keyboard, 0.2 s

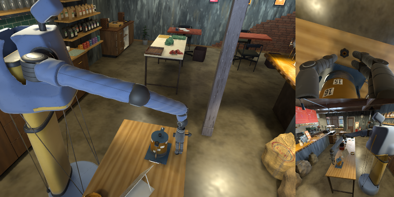R 260 1084 1010, -1 100 0, -3 0 -100, 42, tips 0 -33 177, 15 32 178, -15 31 178. Base. Camera 1146, 2 53 85, 100 -3 0

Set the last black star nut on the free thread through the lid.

> d2 f14 w2
